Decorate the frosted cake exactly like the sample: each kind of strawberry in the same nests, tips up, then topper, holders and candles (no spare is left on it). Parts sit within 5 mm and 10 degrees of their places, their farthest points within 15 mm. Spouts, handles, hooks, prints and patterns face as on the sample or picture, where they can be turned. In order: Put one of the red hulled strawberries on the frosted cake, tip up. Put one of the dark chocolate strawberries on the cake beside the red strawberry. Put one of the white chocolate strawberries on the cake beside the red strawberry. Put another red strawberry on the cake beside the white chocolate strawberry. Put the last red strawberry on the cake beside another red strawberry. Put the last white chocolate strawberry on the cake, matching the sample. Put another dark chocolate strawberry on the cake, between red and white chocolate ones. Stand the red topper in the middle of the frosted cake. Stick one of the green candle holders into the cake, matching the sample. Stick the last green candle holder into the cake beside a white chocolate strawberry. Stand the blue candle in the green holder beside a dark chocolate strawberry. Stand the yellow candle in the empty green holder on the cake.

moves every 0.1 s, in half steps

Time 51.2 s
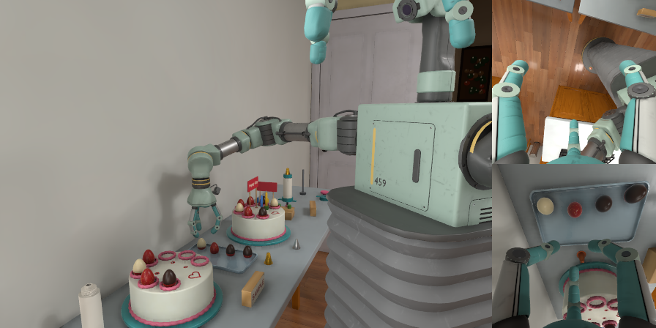C511 R464608505500600500551500414051t500467646i529516647m471517647e522528536 L528489326500600500470500595142t500582647i571459647m429459647e584461296

R553554579500492500500
R541546560500494500500
R524536535500496500500
R512526516
hold
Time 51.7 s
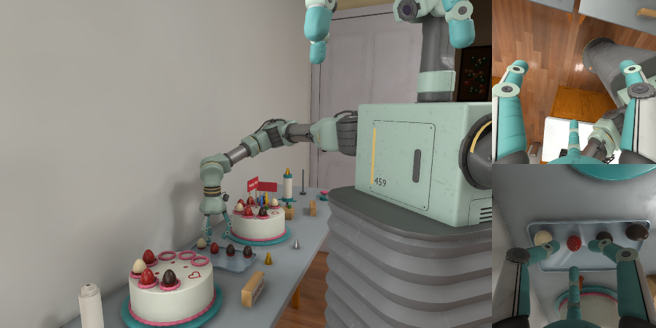C511 R470618516500600500554500416051t500467646i529516647m471517647e530530541 L528489326500600500470500595142t500582647i571459647m429459647e584461296

R504504498
hold
hold
hold
hold
hold
